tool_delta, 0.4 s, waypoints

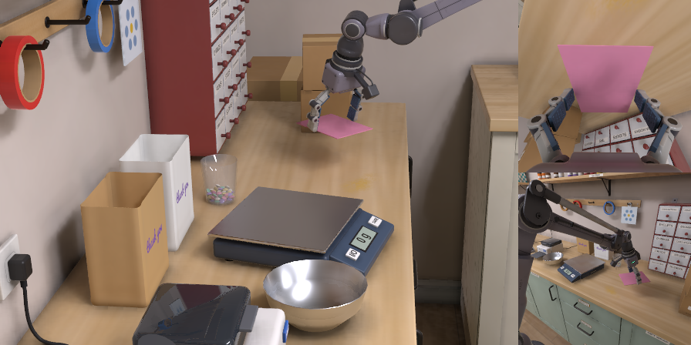R 143 574 1799, -18 95 26, -82 1 -57, 99. Camera 675, -1 36 93, 100 3 0

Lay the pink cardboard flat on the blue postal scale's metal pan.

R592621468492500474496
